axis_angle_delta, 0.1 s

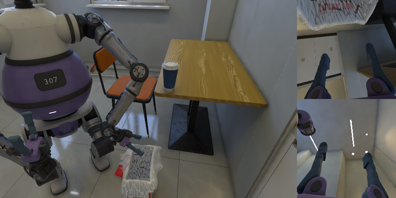R 421 -130 887, 0 0 100, 94 -34 0, 100. L 407 301 523, 33 69 -65, -90 44 1, 100. Camera 983 -32 1261, -69 47 -55, 56 83 0

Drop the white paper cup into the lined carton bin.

right position: 0.0 0.0 0.0; rotation: -0.69 0.71 -0.15 0.1; gripper: 10.0
left position: 0.0 0.0 1.9; rotation: -0.88 -0.11 0.46 0.1
